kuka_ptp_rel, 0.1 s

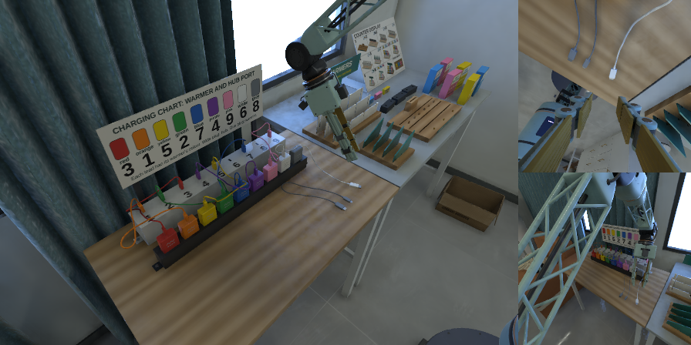R joints -2 48 87 -8 78 -22, 726 -24 152, -54 -15 -83, 43 -89 -12, 46. Torso joints 90. Camera 370 715 744, 55 -51 -66, -69 -72 -2

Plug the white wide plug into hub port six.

PTP_REL {A1 -0.12, A2 1.83, A3 -0.98, A4 -0.51, A5 1.53, A6 2.67}
